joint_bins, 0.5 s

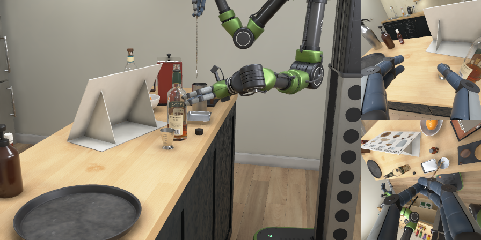R joints 11 33 123 72 -109 154, 540 -148 1384, 14 41 -90, -30 -85 -43, 0, tips 0 -4 144, 12 3 146, -12 3 146. L joints 51 0 103 66 -99 11, 524 450 1127, 94 0 -33, -9 -96 -26, 68, tips 0 43 145, 12 -42 147, -12 -42 146. Torso joints 814. Base. Camera 413 1875 1491, 10 -95 -29, -100 -10 -1

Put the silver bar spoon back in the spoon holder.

126 127 127 128 127 126 0 128 128 128 128 128 128 128 128 128 128 128 128 128 128 128 137 128 128 128 128 128 128 128 128 128 128 128 128 128
